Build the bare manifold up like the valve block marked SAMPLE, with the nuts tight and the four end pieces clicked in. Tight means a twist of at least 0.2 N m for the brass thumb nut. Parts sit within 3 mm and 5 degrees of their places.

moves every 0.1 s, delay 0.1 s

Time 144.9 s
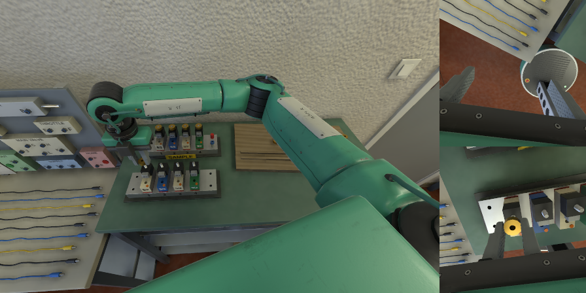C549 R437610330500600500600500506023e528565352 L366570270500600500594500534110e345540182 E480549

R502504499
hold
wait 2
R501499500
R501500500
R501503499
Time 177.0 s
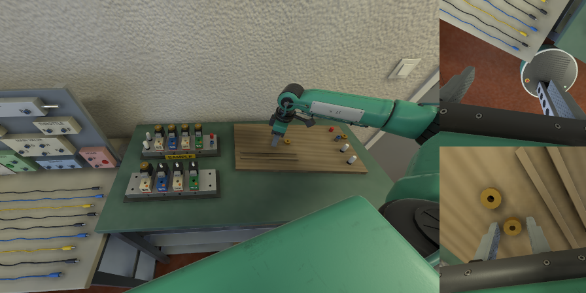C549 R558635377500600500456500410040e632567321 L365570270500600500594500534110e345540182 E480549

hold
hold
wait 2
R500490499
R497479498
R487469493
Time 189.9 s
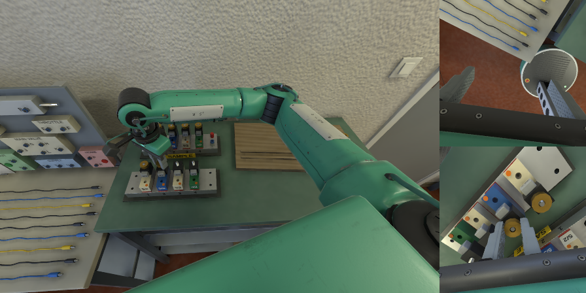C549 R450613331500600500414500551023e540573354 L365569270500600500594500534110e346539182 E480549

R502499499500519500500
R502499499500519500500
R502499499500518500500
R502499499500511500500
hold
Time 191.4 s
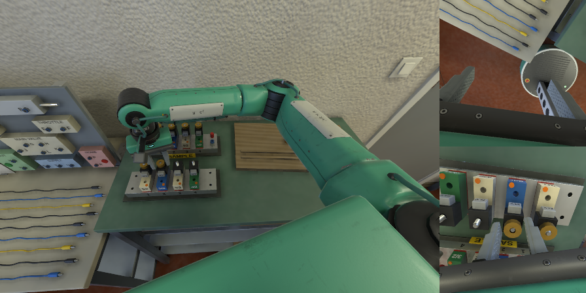C549 R450613330500600500411500454034e540569355 L365569270500600500594500534110e346539182 E480549

R502500499499440500500
R502500499500440501500
R501499500500441501500
R501499500500441500500
R501499499500440500500
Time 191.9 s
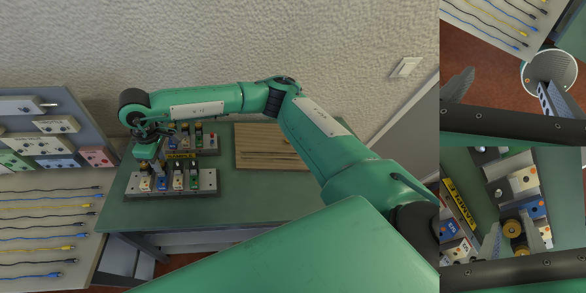C549 R450613330500600499502499400034e540567355 L365569270500600500594500534110e346539182 E480549

R501499499500440501500
R501499499500441501500
R502499499500441500500
R502499499500440500500
R501499500500440500500
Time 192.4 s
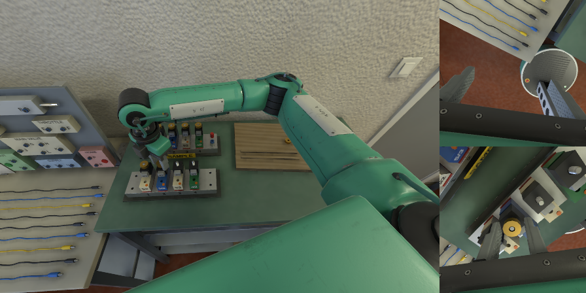C549 R450613330499600500585500448034e540565355 L365569270500600500594500534110e346539182 E480549

R501499500500440500500
R501499499500441500500
R501499499500441500500
R501499499500440500500
R501499500500440500500
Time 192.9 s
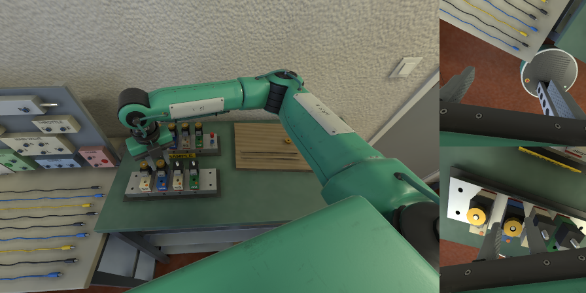C549 R450613330500600500578500563034e540563355 L365569270500600500594500534110e346539182 E480549

R502499500500441500500
R502500499500449500466
R501500499500490500500
R501499499500534500500
R501499498500556500500
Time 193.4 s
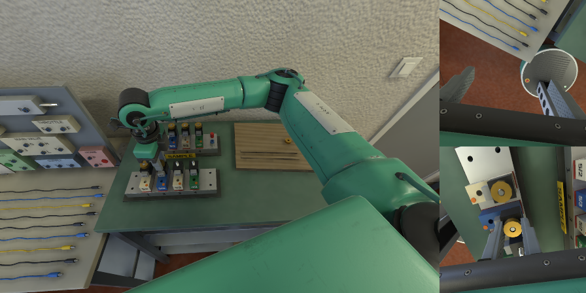C549 R450613331500600500503500600025e540562356 L365569270500600500594500534110e346539182 E480549

R501499498500560500500
R501499498500561500500
R501499499500561500500
R501499499500560500500
R501499499500560500500
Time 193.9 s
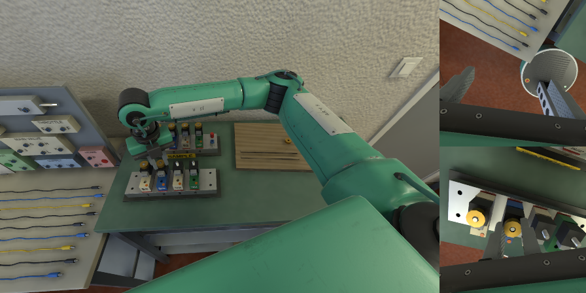C549 R450613330500600499592500540023e540564355 L365569270500600500594500534110e346539182 E480549

R501499499500560500500
R502499499500560500500
R502499499500560500500e498507499
R502499499500560499500
R502499499500560500500
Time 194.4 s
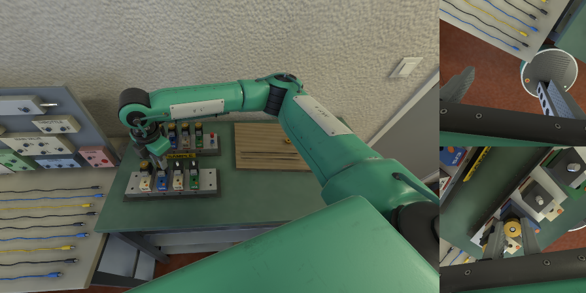C549 R450613331499600499576500435023e541566355 L366569270500600500594500534110e346539182 E480549

R502499498500560500500
R502499498500559499500
R502499498500559500500
R502499498500560500500
R502499498500560500500
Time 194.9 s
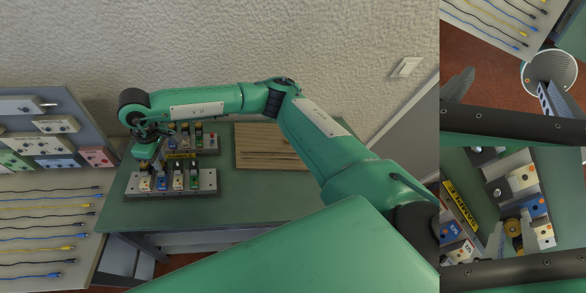C549 R450613330499600500475500403023e540568355 L366569270500600500594500534110e346539182 E480549

R502499498500560500500
R502499498500560500500
R502499498500559500500
R502499498500559500500
R502499498499560500500
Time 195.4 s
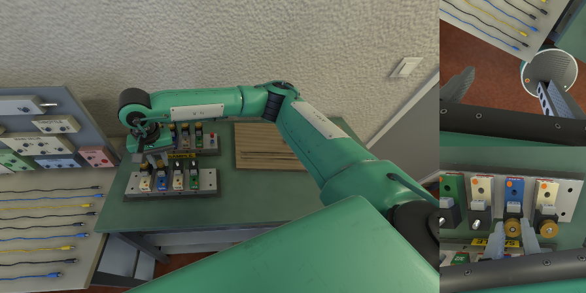C549 R450613331500600500402500480023e540571354 L366569270500600500594500534110e346539182 E480549

R501499498499560500500
R501499498500559500500
R501499498500550500511
R501499498500510500500
R501499499500466500500
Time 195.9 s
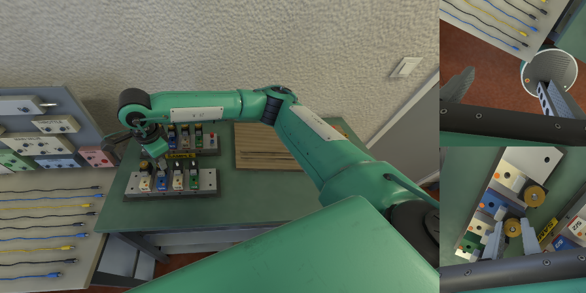C549 R450613330500600500435500576033e539574354 L365569270500600500594500534110e346539182 E480549

R501499500500444500500
R502499500500440500500
R502499500500440500500
R501499499499441500500
R501499499499441500500
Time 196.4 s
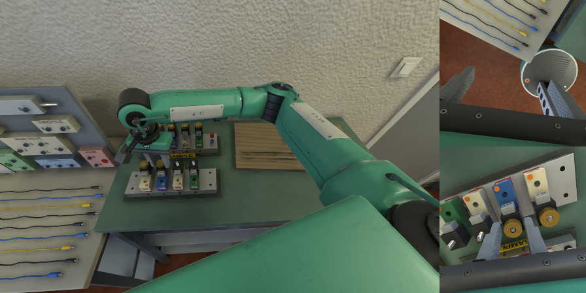C549 R450613330500600500400500497034e540571355 L365569270500600500594500534110e346539182 E480549

R501499499500440501500
R502499500500440501500
R502499500500440501500
R501499499500441500500
R501499499500441500500
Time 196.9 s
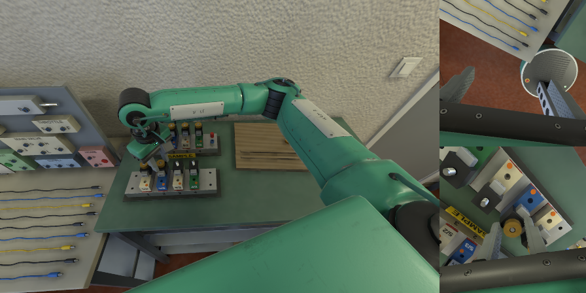C549 R450613331500600499459499409034e540568355 L365569270500600500594500534110e346539182 E480549

R501499499500440500500
R501499500500440501500
R501499499500440501500
R502499499500441500500
R502499499500441500500
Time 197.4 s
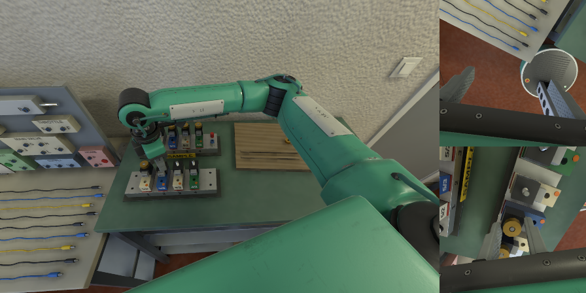C549 R450613330500600500564500423034e540566355 L365569270500600500594500534110e346539182 E480549

R501500500500440500500
R501500500500440500500
R501499499500441500500
R501498499500441500500
R501499499500440500500
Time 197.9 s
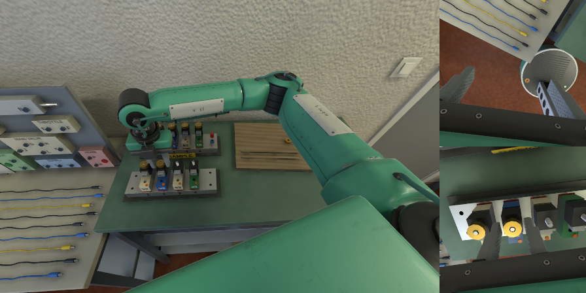C549 R450613330500600500597500523034e540564355 L365569270500600500594500534110e346539182 E480549

R501499499500440500500
R502499499500440500500
R502499500500441500500
R501500500500445500500
R501500500500465500500
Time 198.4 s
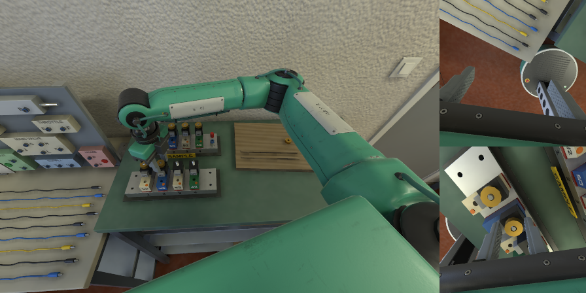C549 R451613330500600500533500595034e541563356 L365569270500600500594500534110e346539182 E480549

R501499499500487500500
hold
hold
R502499499500525500466
R501499500500550500500
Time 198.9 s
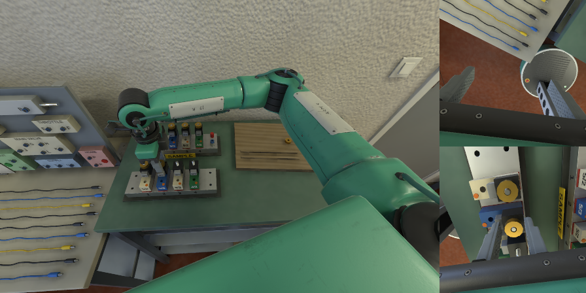C549 R450613330500600500491500600034e540562356 L365569270500600500594500534110e346539182 E480549

R501500500500559500500
R501499498500560500500
R501499498500560500500
R501499499500560500500
R501499499500560500500
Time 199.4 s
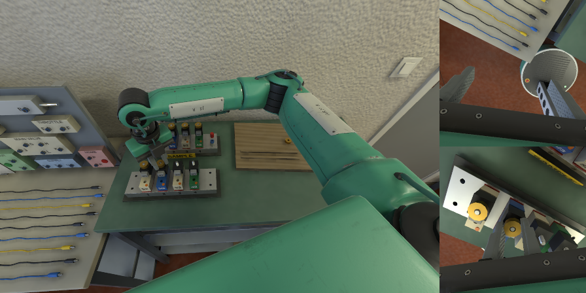C549 R450613330500600500581500559023e540563355 L365569270500600500594500534110e346539182 E480549

R501499499500560500500
R501499499500559500500
R502499499500559500500
R502499499500560500500
R502499499500560500500
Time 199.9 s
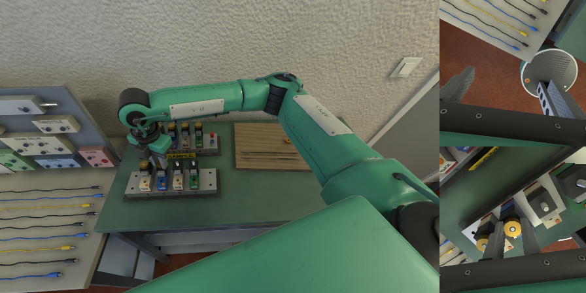C549 R450613330500600499589500454023e540565355 L365569270500600500594500534110e346539182 E480549

R502499499500560499500
R502499499500560499500
R502499498500560500500
R502499498500560500500
R502499498500559500500
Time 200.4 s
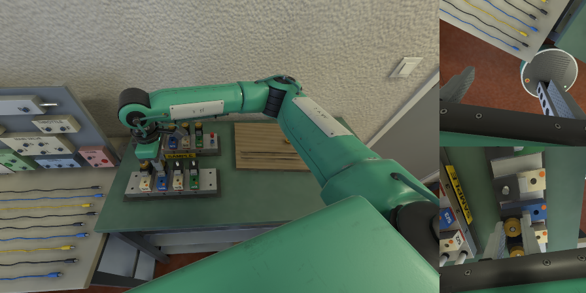C549 R450613331500600500496500400023e540567355 L366569270500600500594500534110e346539182 E480549

R502499498500559500500
R502499498500560500500
R502499498500560500500
R502499498500560500500
R502499498500560500500
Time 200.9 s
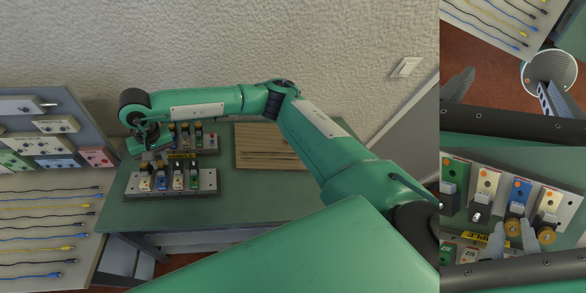C549 R450613331499600500409499459023e540569355 L366569270500600500594500534110e346539182 E480549

R502499498500560500500
R501499498500559500500
R501499498500559500500e498511498
R501499498500551500511
R501499498500509500500
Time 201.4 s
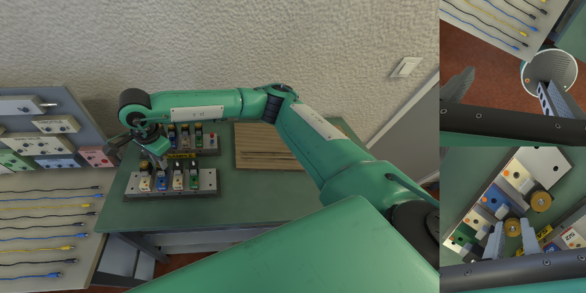C549 R450614331500600500423500564023e540573354 L365569270500600500594500534110e346539182 E480549

R501499498500465500500
R501500500500444500500
R502500500500441500500
R502499500500441500500
R501499499500440500500
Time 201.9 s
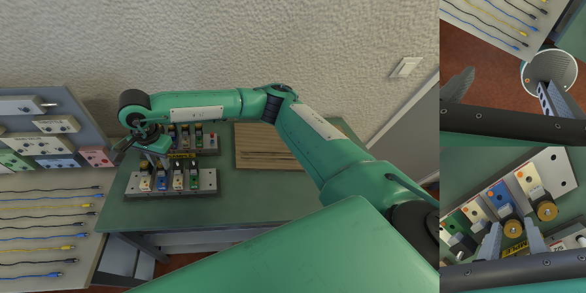C549 R450614330500600500405500530034e540572354 L365569270500600500594500534110e346539182 E480549

R501499499499440500500
R501499499499440500500
R501499500500441501500
R502499500500441501500
R502499499500440500500
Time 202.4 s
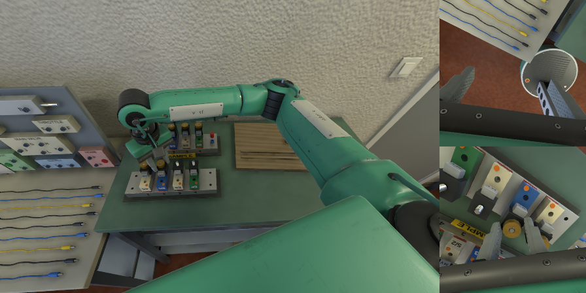C549 R450614330500600499439500421034e540569355 L365569270500600500594500534110e346539182 E480549

R501499499500440500500
R501499499500440501500
R501499500500441501500
R501499500500441500500
R501499499500440500500
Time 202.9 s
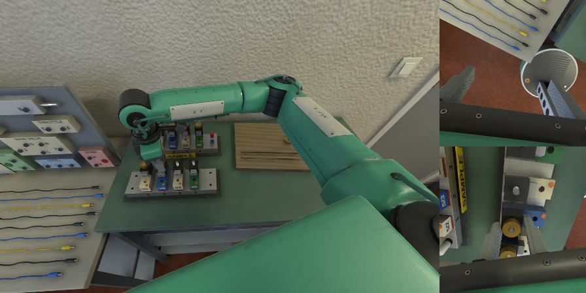C549 R450614330500600500545500411034e540566355 L365569270500600500594500534110e346539182 E480549

R501499499500440500500
R502499499500441500500
R502499499500441500500
R501499500500440500500
R501499500500440500500
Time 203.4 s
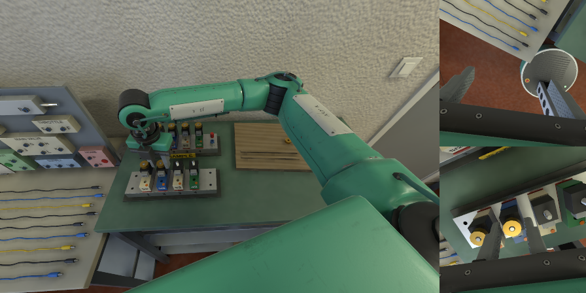C549 R451614330500600500600500501034e540564355 L365569270500600500594500534110e346539182 E480549

R501499499499440500500
R501499499500441500500
R501500500500441500500
R502500499500440500500
R502499499500448500466
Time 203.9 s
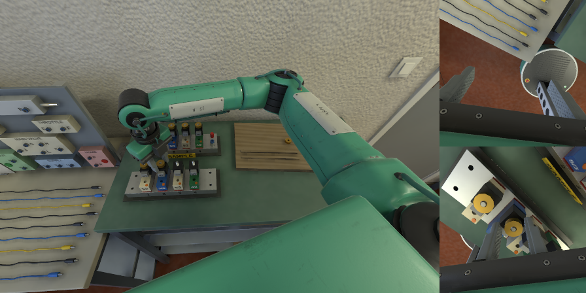C549 R450614330500600500543500590034e540563355 L365569270500600500594500534110e346539182 E480549

R501499499500490500500
R501499500500535500500
R501499498500556500500
R501499498500560500500
R501499498500560500500
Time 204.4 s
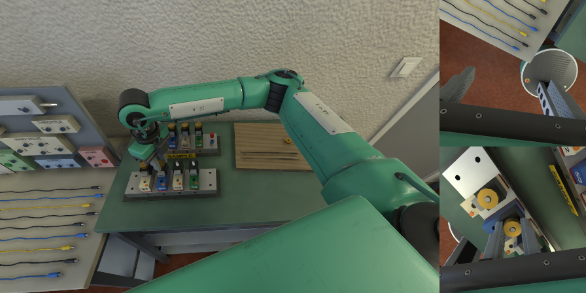C549 R450614331500600500537500593023e540563355 L365569270500600500594500534110e346539182 E480549

R501499499500560500500
R501499499500560500500
R501499499500561500500
R501499499500560500500
R501499499500560500500
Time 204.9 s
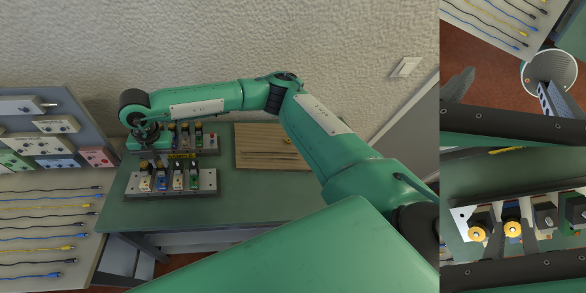C549 R450614331500600499600500507023e540565355 L365569270500600500594500534110e346539182 E480549

R502499499500560499500
R502499499500560499500
R502499499500559499500
R502499498500559500500
R502499498500560500500
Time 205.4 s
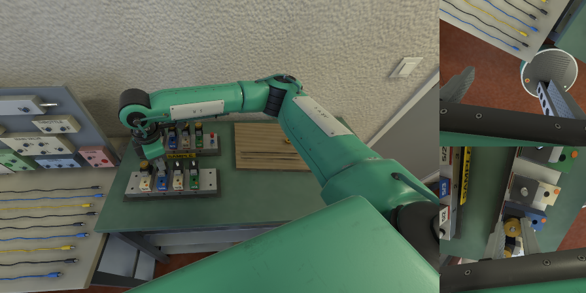C549 R450614331499600499540500408023e541566355 L366569270500600500594500534110e346539182 E480549

R502499498500560499500
R502499498500560500500
R502499498500558500500
R502499498500546500500
R502499498500534500500
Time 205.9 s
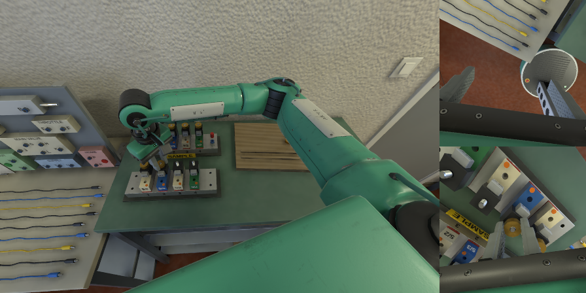C549 R450614331499600500444500417023e540569355 L366569270500600500594500534110e346539182 E480549

R502499498500527500500
R502499498500523500500
R502499498499522500500
R502499498499522500500
R502499498500522500500
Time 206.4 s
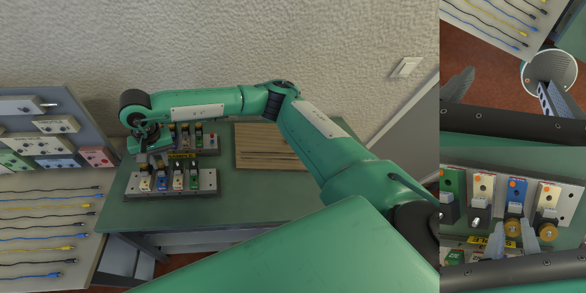C549 R450614331499600500406499466023e540570355 L366569270500600500594500534110e346539182 E480549

R502499498500523500500
R502499498500523500500
R501499498500521500500
R501499498500513500500
hold
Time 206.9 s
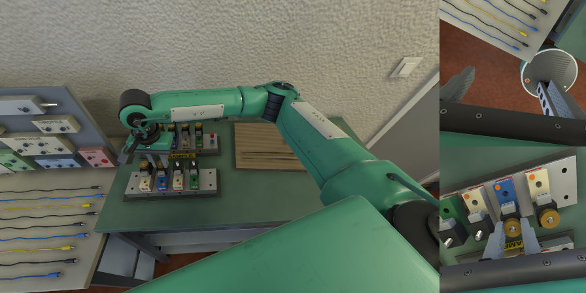C549 R451614331500600500400500503023e540571354 L366569270500600500594500534110e346539182 E480549

hold
R501499498500509500500
R501499498500518500500
R501499498500522500500
R501499498500523500500
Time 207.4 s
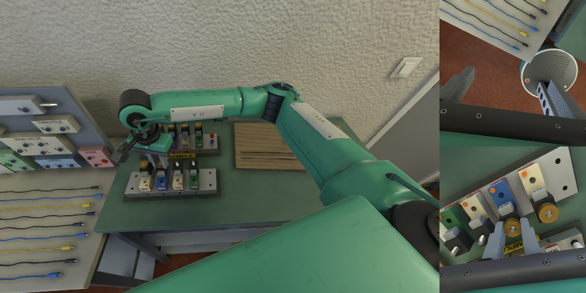C549 R450614331500600500403500524023e540572354 L365569270500600500594500534110e346539182 E480549

R501499498500523500500
R501499498499522500500
R501499498499517500500
R501499499500497500500
hold
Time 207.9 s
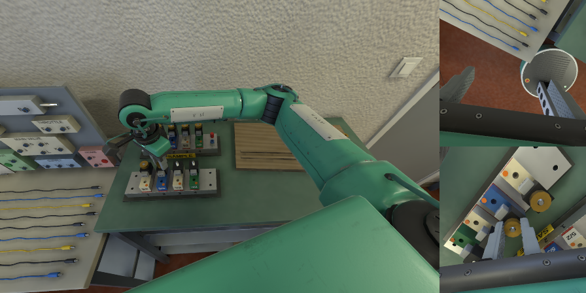C549 R450614331500600500418500557023e540573354 L365569270500600500594500534110e346539182 E480549

hold
hold
hold
R501499500500499500512
hold
hold
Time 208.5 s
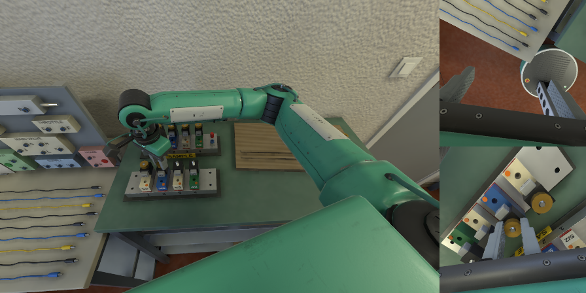C549 R450614331500600500415500553032e540573354 L365569270500600500594500534110e346539182 E480549

R502499499
R502498499
R502491499
R503482500e499483502
R511477503e511471505
R522478507500500500505
